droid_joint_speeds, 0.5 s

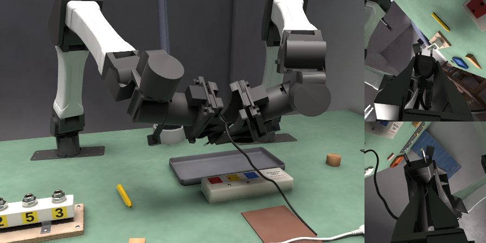R joints 28 24 96 6 19 4, 378 54 169, -21 96 -19, -80 -6 60, 7. L joints 18 23 88 61 22 -41, 362 51 147, -23 -90 -38, 80 5 -60, 34. Camera 964 -137 385, -93 17 -32, 18 98 0

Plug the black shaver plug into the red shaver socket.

[0.00, 0.00, 0.00, 0.00, -0.02, 0.00, 0.70, 0.00, 0.00, 0.00, 0.00, 0.02, 0.00, 0.68]
